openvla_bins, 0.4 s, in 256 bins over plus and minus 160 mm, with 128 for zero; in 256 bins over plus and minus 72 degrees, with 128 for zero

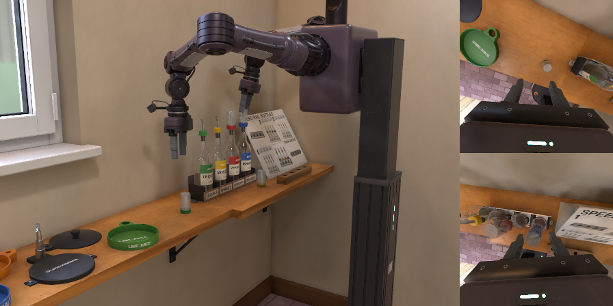R 59 -179 1872, -20 97 16, 34 -9 94, 54. L -164 1 1462, 0 98 20, 31 -19 93, 54. Base. Camera 496, 0 -98 -19

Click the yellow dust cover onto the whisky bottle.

131 111 125 128 128 128 125 128 128 128 128 128 128 124 128 128 128
